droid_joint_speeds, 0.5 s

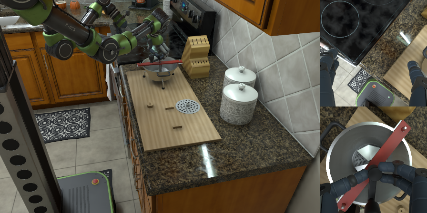R joints -34 39 63 33 -91 84, 606 185 1061, 28 4 -96, 61 -78 14, 15, tips 0 -16 129, 12 16 130, -12 16 131. L joints 37 0 123 43 -99 92, 476 419 1100, 36 22 -91, 52 -85 0, 126, tips 0 75 145, 12 -74 147, -12 -74 147. Torso joints 779. Base. Camera 263 -1040 1659, 22 78 -58, 96 -27 0

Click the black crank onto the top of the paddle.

[0.00, 0.00, -0.03, 0.00, 0.03, -0.02, 1.00, 0.000, 0.011, -0.007, 0.000, -0.008, -0.005, 0.000, -0.008, -0.009, 0.00, 0.00, 0.00, 0.00, 0.00, 0.00, 0.00, 0.000, 0.000, 0.000, 0.000, 0.000, 0.000, 0.000, 0.000, 0.000, 0.000, 0.000, 0.000, 0.000]
